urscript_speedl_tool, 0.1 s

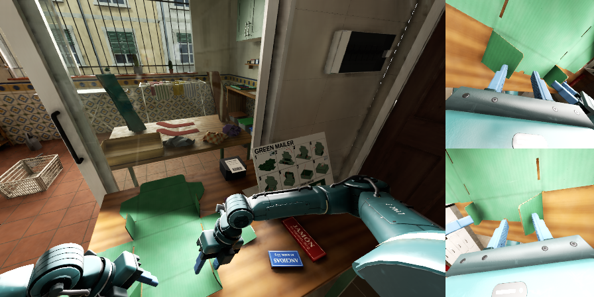R -43 510 228, -39 91 -15, 84 42 35, 50. L -197 505 167, 40 90 15, 68 -40 62, 50. Base. Camera 583, 0 50 87, 100 0 0

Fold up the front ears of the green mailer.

speedl(in_tool([0.004, -0.032, 0.106, 0.20, 0.02, 0.01]), a=5) # right
rq_move(139) # right
speedl(in_tool([-0.005, 0.028, 0.103, -0.18, -0.09, 0.00]), a=5) # left
rq_move(140) # left
set_base([0.000, 0.000, 0.00])
